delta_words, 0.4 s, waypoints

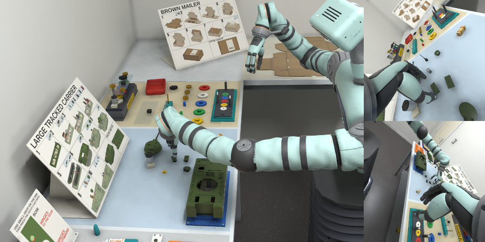R 211 716 1519, 0 100 0, -65 0 -76, 26, tips 12 20 104, 18 59 105, 4 59 106. L -105 878 1261, 0 100 0, 20 0 -98, 27, tips 13 -12 104, 13 -66 105, 5 -36 62. Base. Camera 919, -4 52 85, 100 9 0

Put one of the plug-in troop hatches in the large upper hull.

R open 1t500500500i500499500m500501499 L down 26 near 1 open 1t500500500i500500500m500500501
